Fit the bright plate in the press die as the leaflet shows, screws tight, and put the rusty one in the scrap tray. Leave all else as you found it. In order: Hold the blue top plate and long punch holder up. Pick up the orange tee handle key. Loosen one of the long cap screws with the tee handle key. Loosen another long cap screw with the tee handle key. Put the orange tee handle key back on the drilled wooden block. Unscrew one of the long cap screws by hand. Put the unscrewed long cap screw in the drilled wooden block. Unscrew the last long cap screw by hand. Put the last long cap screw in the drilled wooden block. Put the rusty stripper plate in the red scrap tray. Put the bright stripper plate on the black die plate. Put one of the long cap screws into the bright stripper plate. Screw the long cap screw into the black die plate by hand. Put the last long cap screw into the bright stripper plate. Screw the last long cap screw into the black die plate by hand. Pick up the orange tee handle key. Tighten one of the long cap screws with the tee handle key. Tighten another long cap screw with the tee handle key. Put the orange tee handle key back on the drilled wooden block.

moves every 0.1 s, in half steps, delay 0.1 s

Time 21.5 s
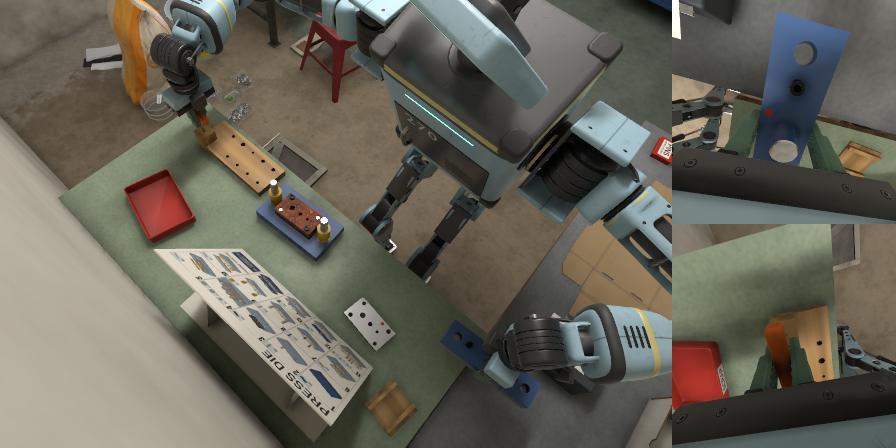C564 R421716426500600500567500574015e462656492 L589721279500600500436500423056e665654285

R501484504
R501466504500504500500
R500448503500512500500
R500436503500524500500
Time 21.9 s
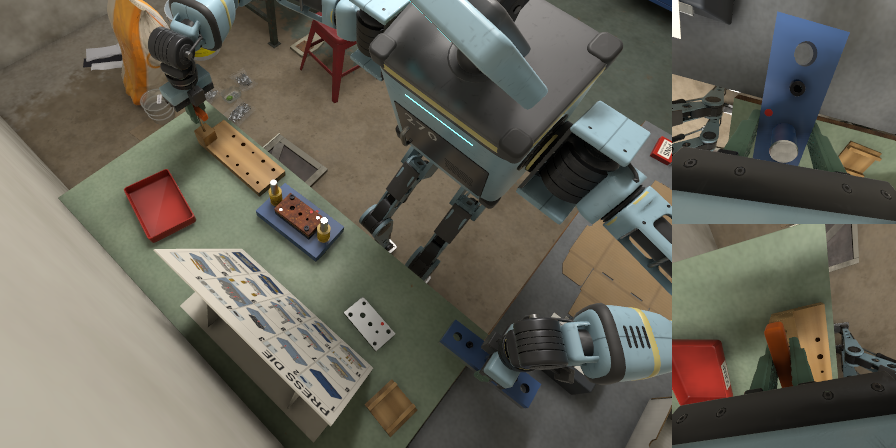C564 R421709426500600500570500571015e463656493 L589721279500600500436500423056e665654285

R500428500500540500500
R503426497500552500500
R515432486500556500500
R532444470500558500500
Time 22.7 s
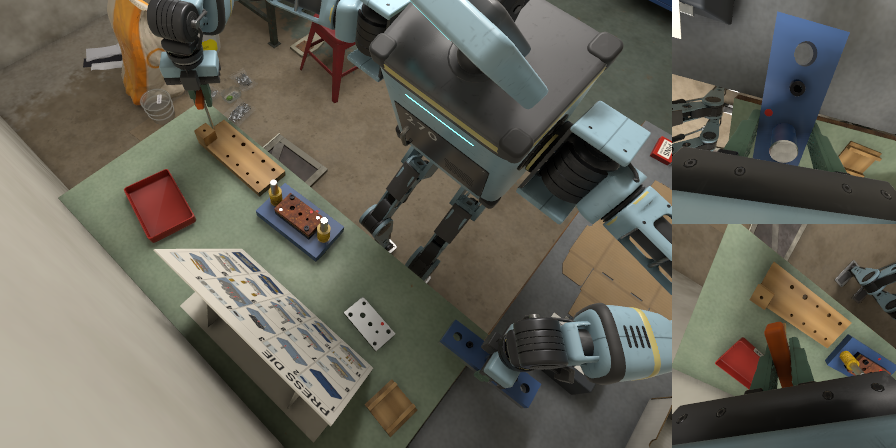C564 R437686411500600500600500499015e457652483 L589721279500600500436500423056e665654285

R578484425499560501500
R578488425497560500500
R576490426499558499500
R578492425500558500500e478486420
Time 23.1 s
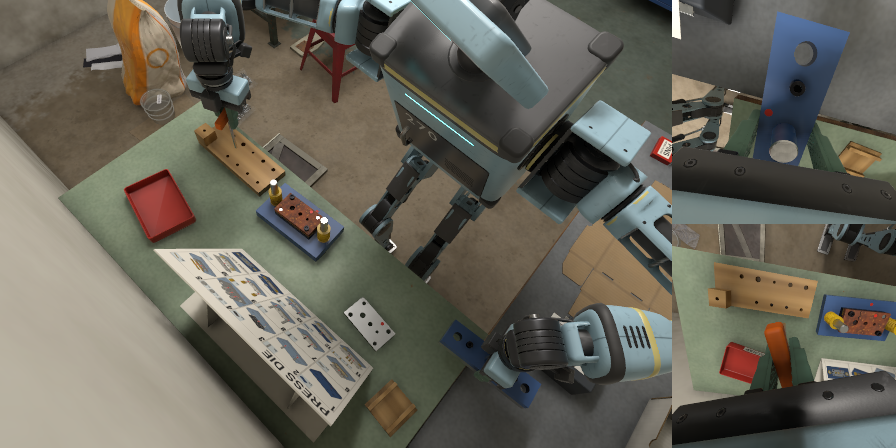C564 R454683394500600500590500456015e451650469 L589721279500600500436500423056e665654285

R576496424500560500500e482482416
R578500425499560499500e488480413
R578502425497560500500
R576508426499558501500
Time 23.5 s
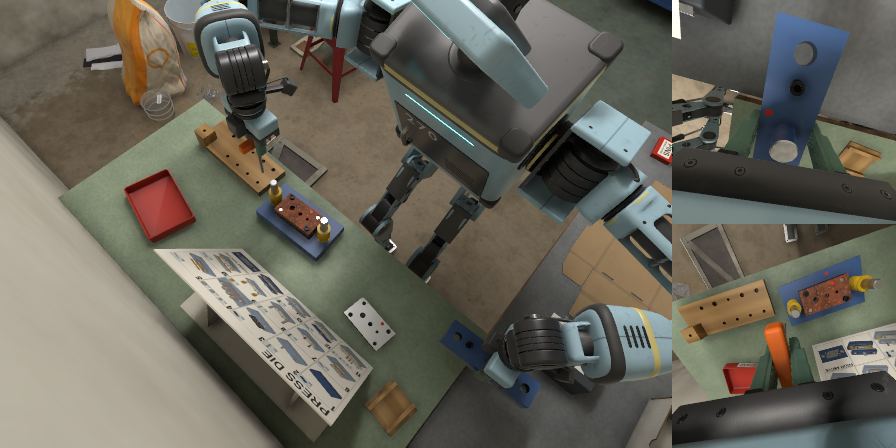C564 R472683377500600500561500421015e448646449 L589721279500600500436500423056e665654285

R578514425500560500500
R576522426500560500500
R568536435499556499500
R557546444497552500500
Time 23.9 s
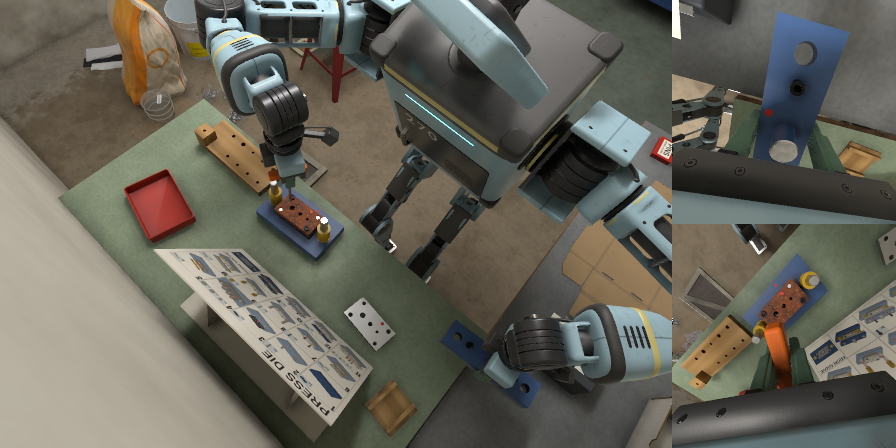C564 R489688360500600501522501402015e450645427 L589721279500600500436500423056e665654285

R535544467499540501500
R516534488500526500500
R504518499499514499500
hold
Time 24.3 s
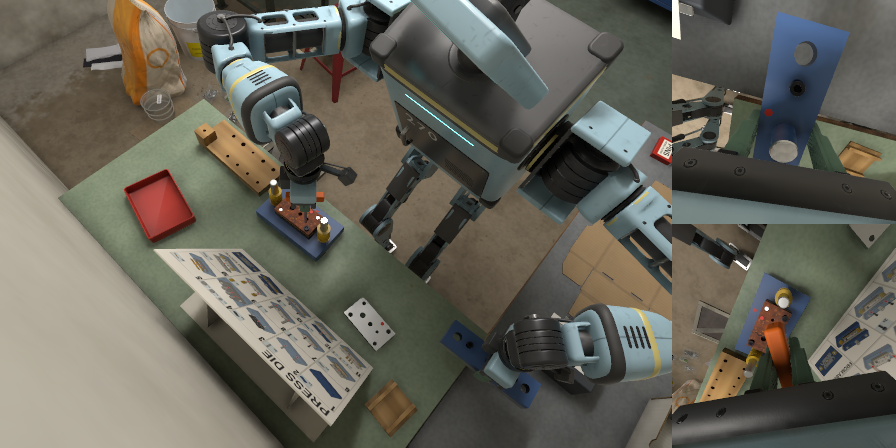C564 R494695355500600500501500400015e452648420 L589721279500600500436500423056e665654285

R498500504
hold
hold
R506496503
R511494500500500497500
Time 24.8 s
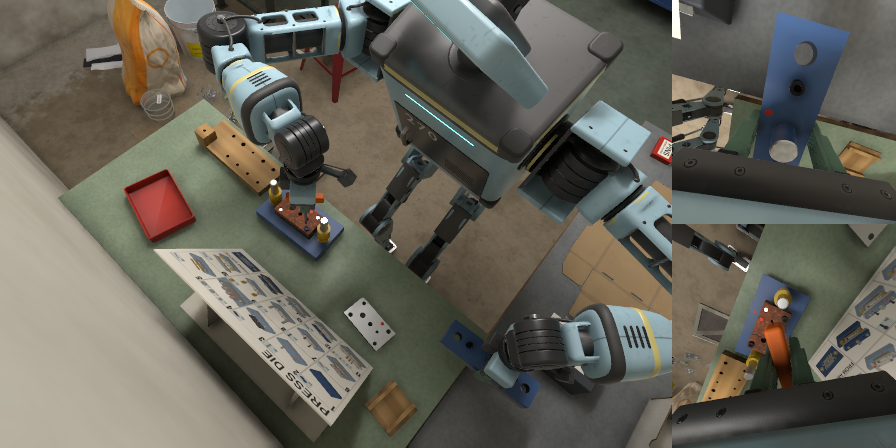C564 R494696355500600500500500400015e452648420 L589721279500600500436500423056e665654285

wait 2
R500498503
hold
R500498503500498500500
R500502503500494500500e501494499
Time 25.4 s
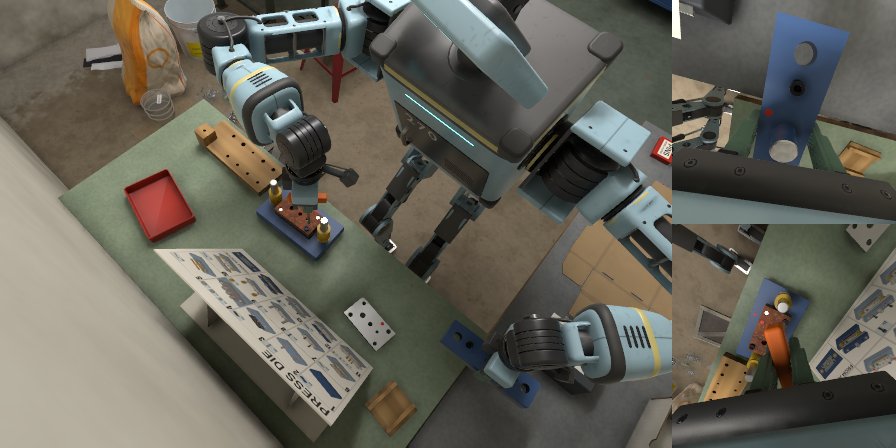C564 R495695355501600500500500400015e452648420 L589721279500600500436500423056e665654285

R500506503500488500500
R497512503500476500500
R494516503500464500500
R494518503499460501500
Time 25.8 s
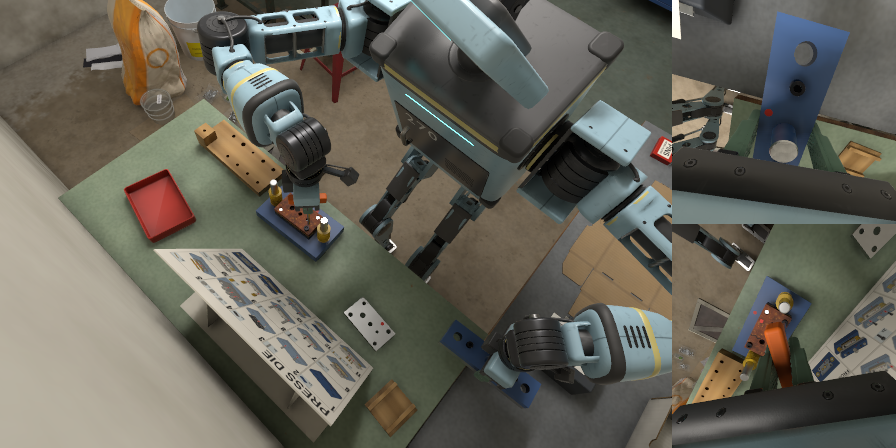C564 R495697355501600501515501401015e452649420 L589721279500600500436500423056e665654285

R494516503499466501500
R496512504500476500500
R497508503500486500500
R499508501
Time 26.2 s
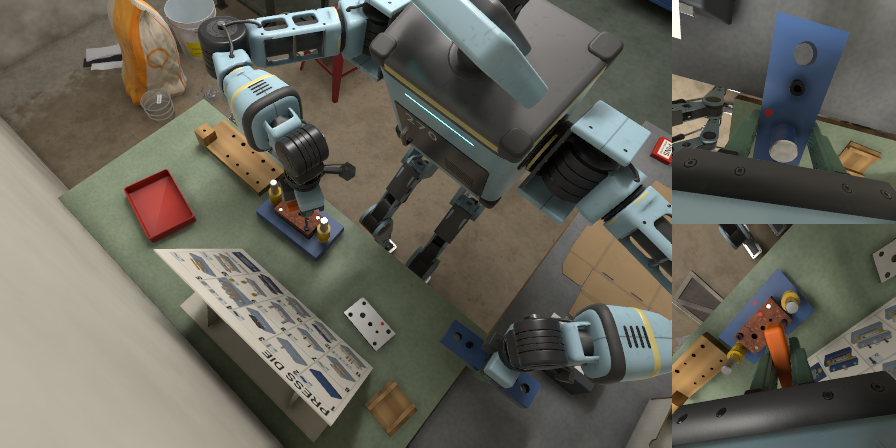C564 R494700355500600501535501407015e452651420 L589721279500600500436500423056e665654285

R500506503
R501506504
hold
R500502503
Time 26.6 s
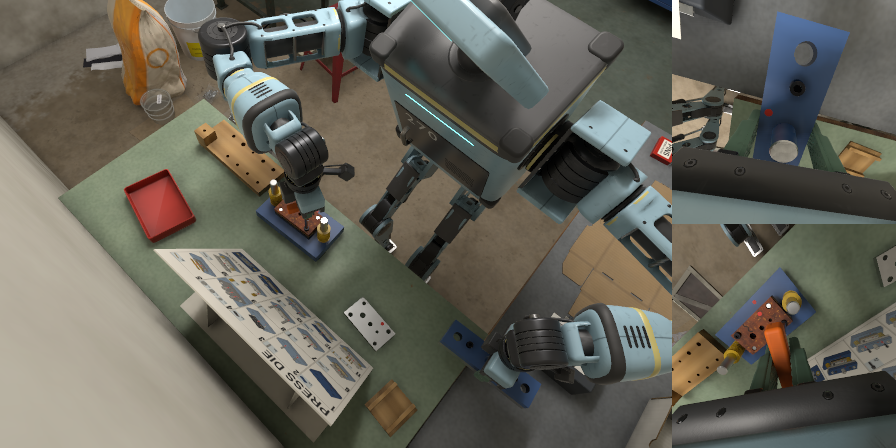C564 R494702354500600501538501407015e452652420 L589721279500600500436500423056e665654285

hold
hold
R500500503500456500500
R500498503499412499500
R500500503499396499500e500500500
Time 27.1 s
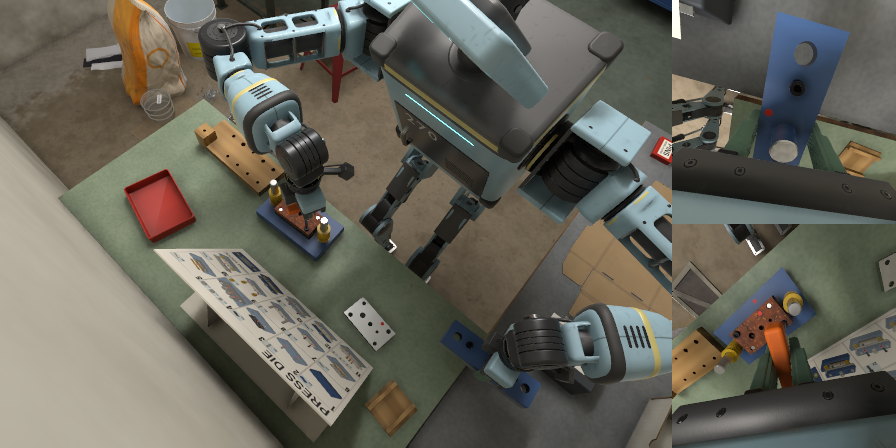C564 R494702354500600501549501413015e452652420 L589721279500600500436500423056e665654285

R500500503499396499500
R500500503499398499500
R500500503499396499500
R500500503499398499500
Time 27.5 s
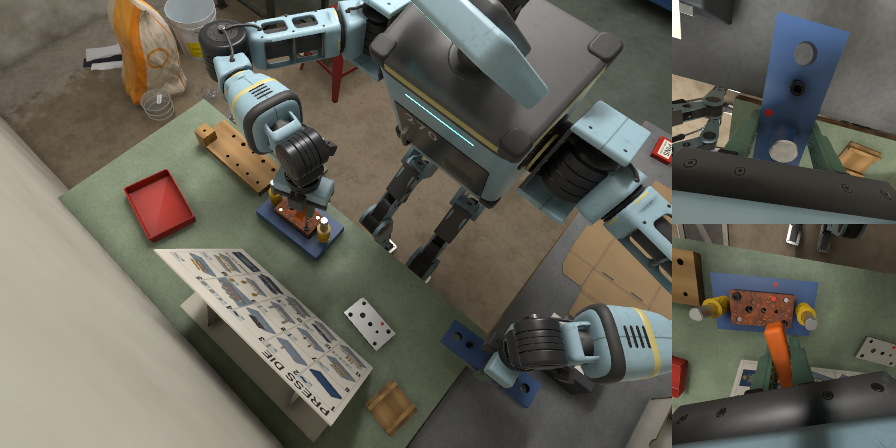C564 R494702354500600501599500483015e452653420 L589721279500600500436500423056e665654285

R500500503500396497500e500500500
R500500503500398497500
R500500503499398499500
R500500503499396499500
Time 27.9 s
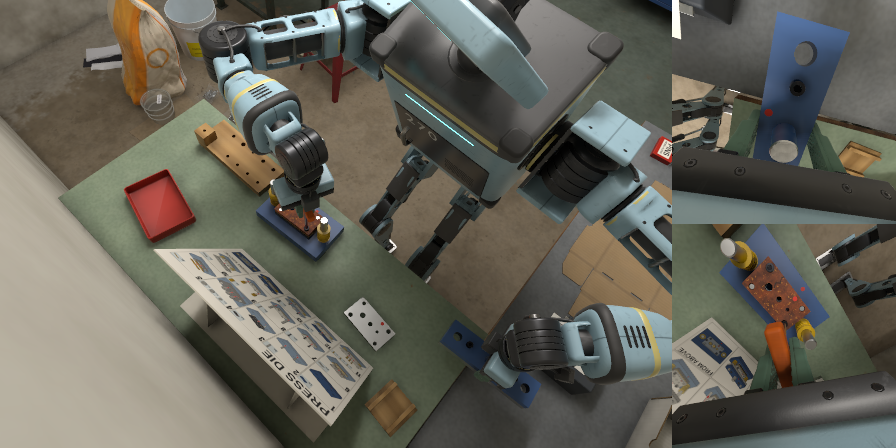C564 R494702354500600501582499558015e452654420 L589721279500600500436500423056e665654285

R500500503500396497500
R500500503500396497500e500500500
R501500504499396499500
R501500504499398499500
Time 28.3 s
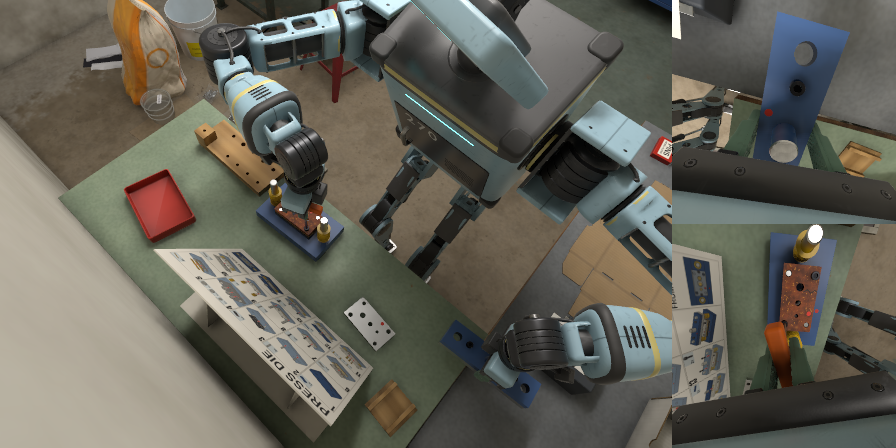C564 R493702354501600501526499597015e452654420 L589721279500600500436500423056e665654285

R500500503500398497500
R500500503500396497500
R500500503500396497500e500498500
R501500504500398500500
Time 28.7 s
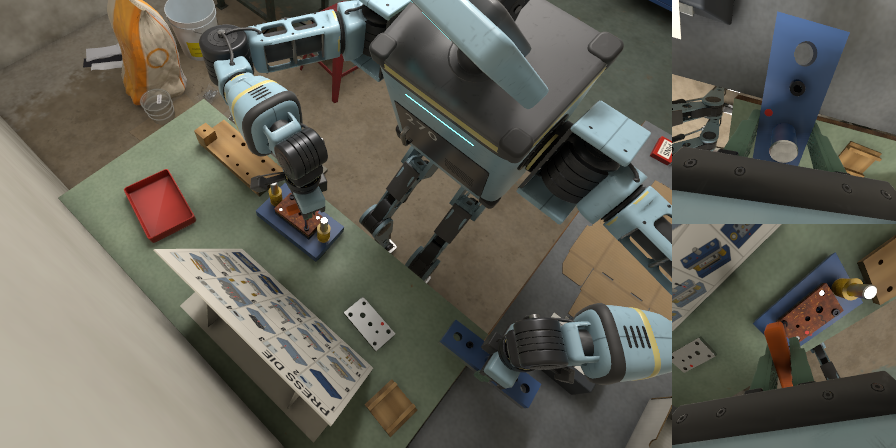C564 R494702354501600501441500581015e452655420 L589721279500600500436500423056e665654285

R501500504500398500500
R498500504500398497500
R498500504500398497500
R498500504500396500500
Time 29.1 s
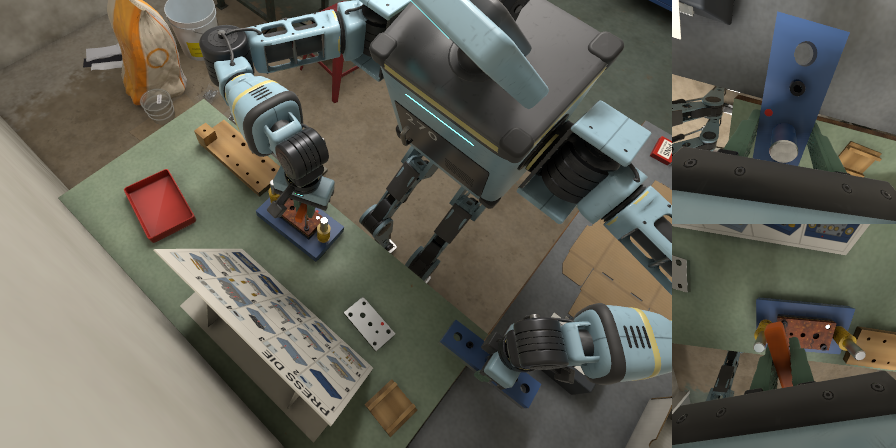C564 R494702354501600501403500525015e452656420 L589721279500600500436500423056e665654285

R500500503500404500500e500496497
R498500504500440500500
R498500504500480500500
hold
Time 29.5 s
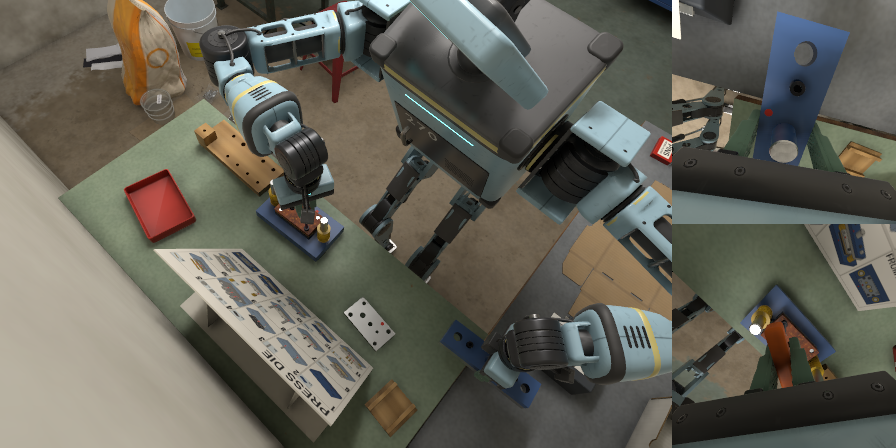C564 R494702354501600501408501462015e452656420 L589721279500600500436500423056e665654285

hold
R500490503
R500480503501504501500
R498476504501518501500
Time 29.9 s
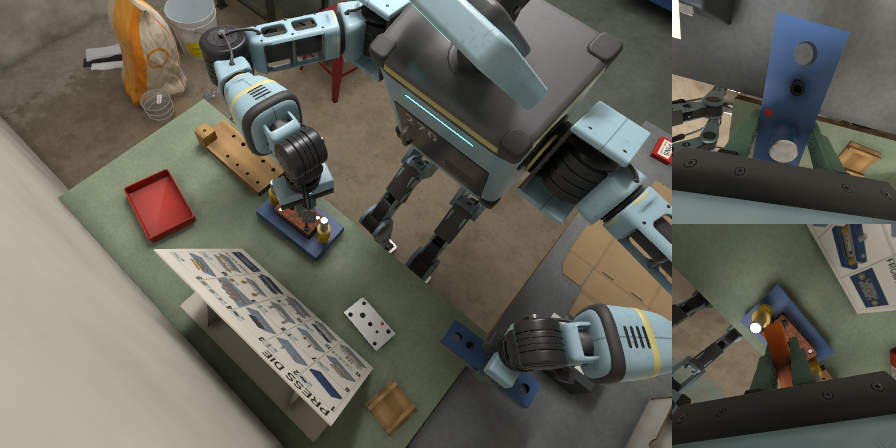C564 R494701354501600501408501461015e452656420 L589721279500600500436500423056e665654285

R500480506500538500500
R500480506499562501500
R498480507499582501500
R495484510500592500500e498482510
